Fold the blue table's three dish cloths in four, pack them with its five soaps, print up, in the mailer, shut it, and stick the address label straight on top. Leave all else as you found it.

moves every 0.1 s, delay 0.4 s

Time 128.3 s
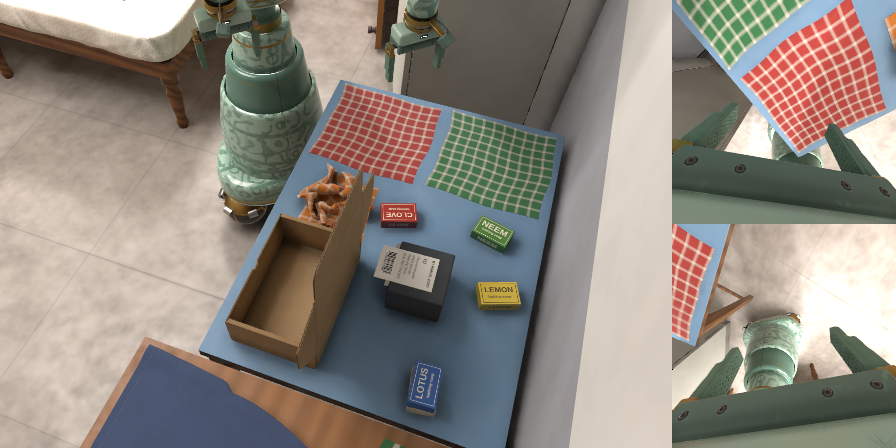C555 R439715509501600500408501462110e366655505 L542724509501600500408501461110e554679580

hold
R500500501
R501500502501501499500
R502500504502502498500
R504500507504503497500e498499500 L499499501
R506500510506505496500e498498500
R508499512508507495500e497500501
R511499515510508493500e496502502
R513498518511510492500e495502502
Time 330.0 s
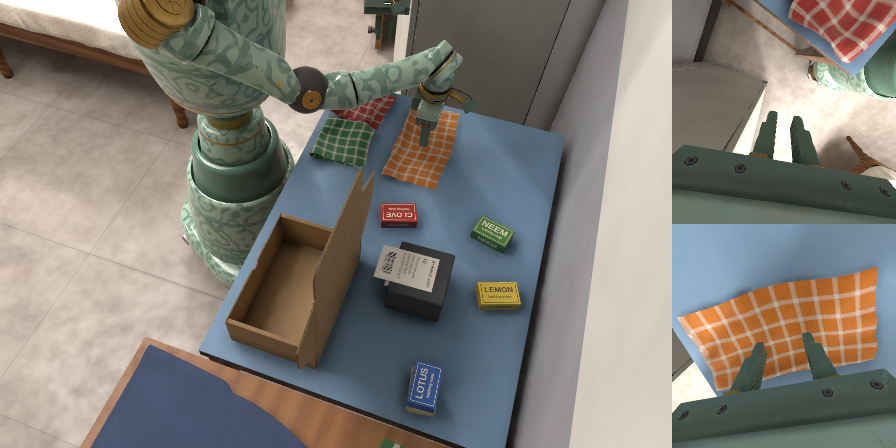C555 R552755489500600499467500406046e482700468 L529742564500600500400500500018e504688632

hold
R500499500
hold
R500500500
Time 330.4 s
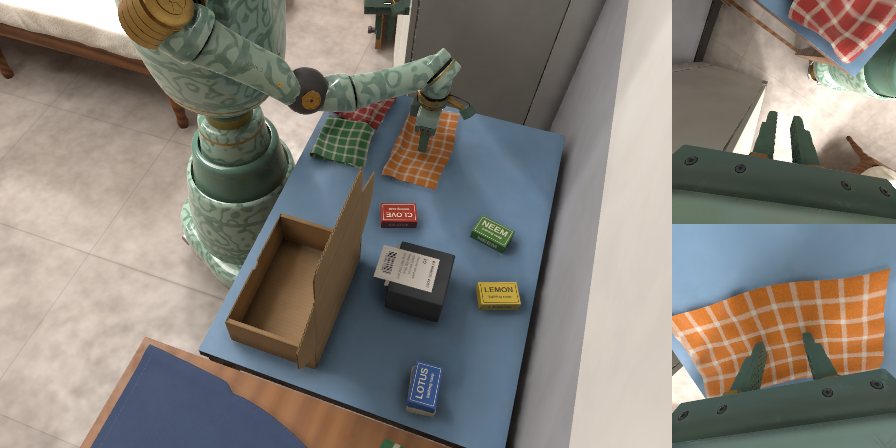C555 R551759489500600500469500405046e482700468 L529742564500600500400500500018e504688632

R500502500
R500503500
R499503500
R499503500
R500503500
R500502500
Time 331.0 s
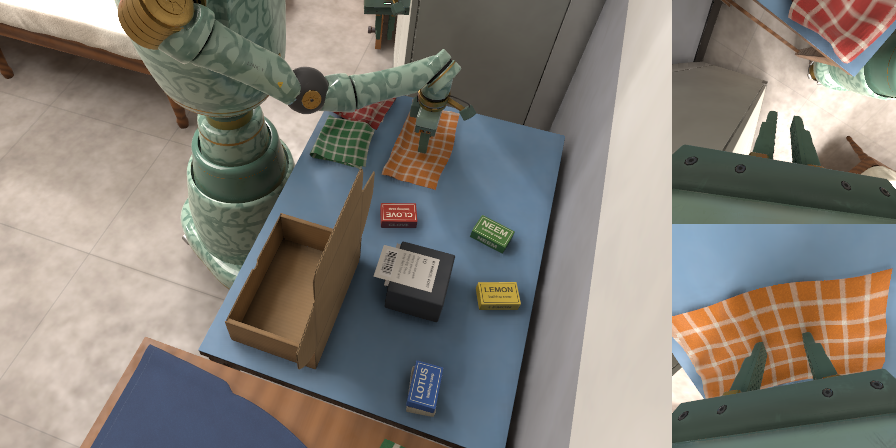C555 R552760489500600500469500405046e482700468 L529742564500600500400500500018e504688632

R500502500
R499503500
R499502500
R499503500
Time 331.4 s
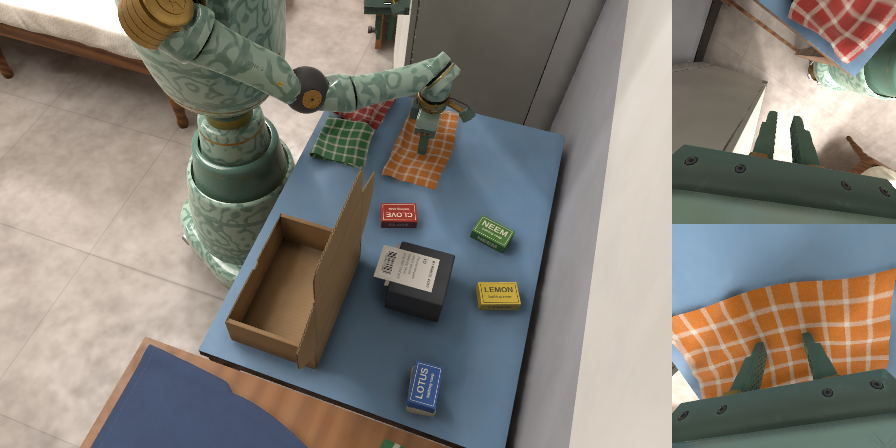C555 R552761489500600500469500405046e482699468 L529742564500600500400500500018e504688632

hold
hold
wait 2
R499503500500500501493
hold
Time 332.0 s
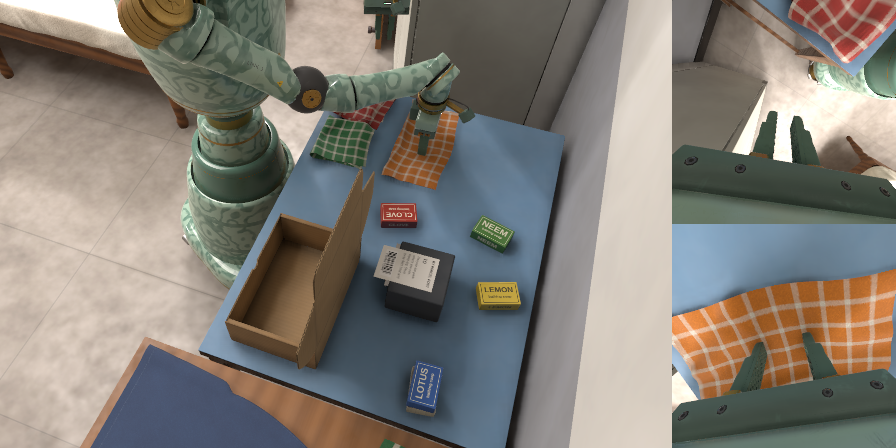C555 R552762489500600500469500405046e482699468 L529742564500600500400500500018e504688632

R499502499500500500493
R499502499500500500493
R499503499500500501493
hold
R499503500500500500493
hold
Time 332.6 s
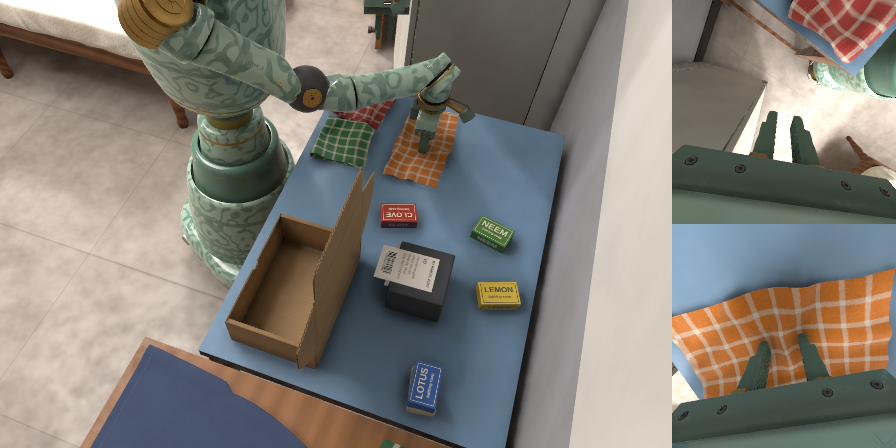C555 R552762489500600501469501405035e482699468 L529742564500600500400500500018e504688632

R499502499500501500493
hold
R499503499500500500494
hold
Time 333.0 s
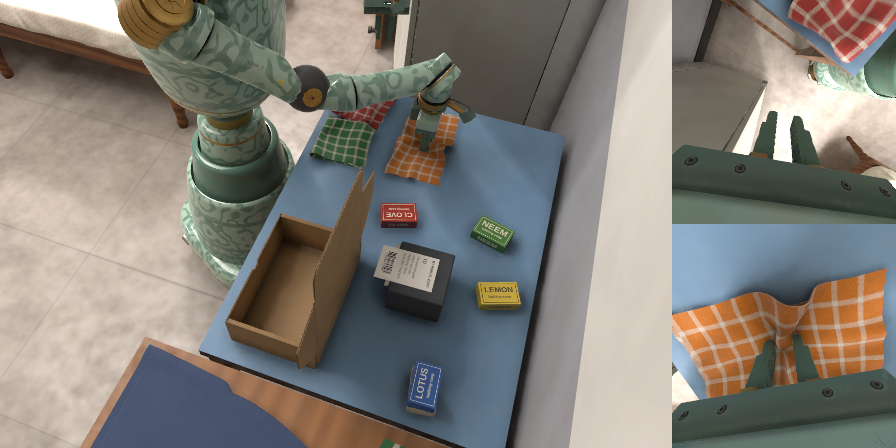C555 R552762489500600501470501405022e483699468 L529742564500600500400500500018e504688632

R499503500500500501496
hold
R499503501500500500497
hold
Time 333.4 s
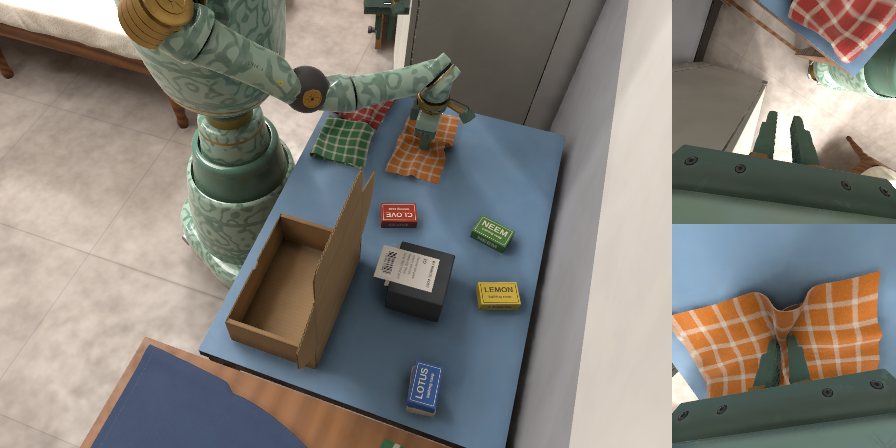C555 R552762489500600500469501405011e482699468 L529742564500600500400500500018e504688632

hold
R499502500
hold
R498503500500500500504
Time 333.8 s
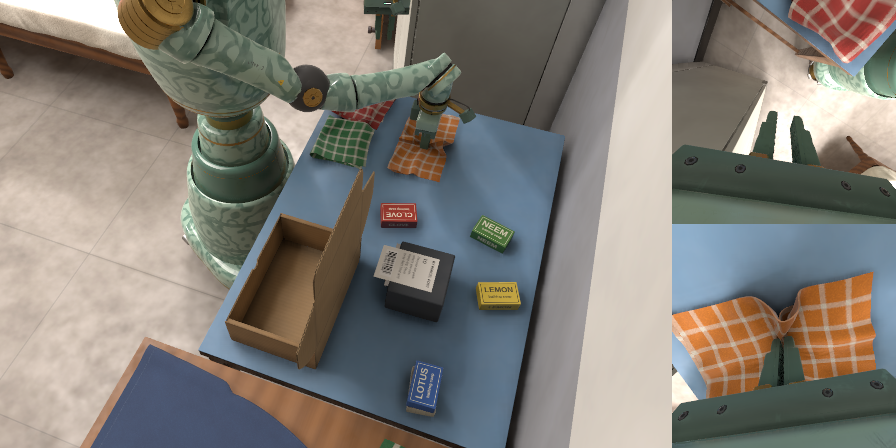C555 R552762489500600500469500405003e483699468 L529742564500600500400500500018e504688632

hold
hold
hold
hold
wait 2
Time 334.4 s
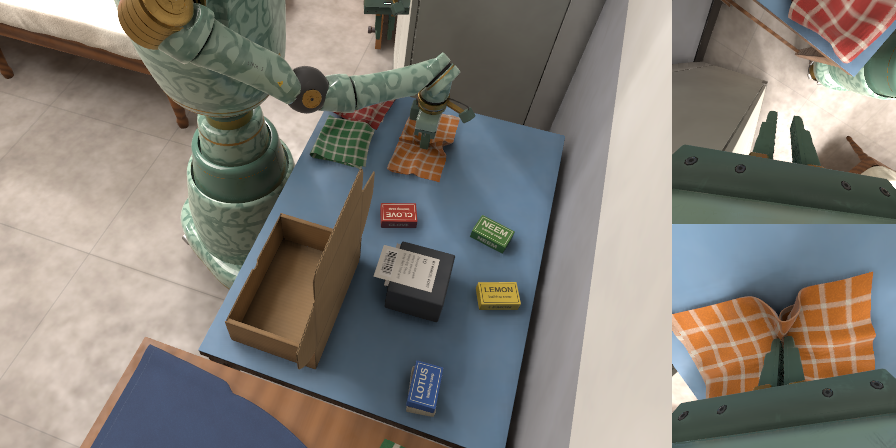C555 R552762489500600500469500405003e482699468 L529742564500600500400500500018e504688632

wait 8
R499500500
R498497500
R498491500
R499486500
R499484501500500501500
R499483501
R499483500
R499484500
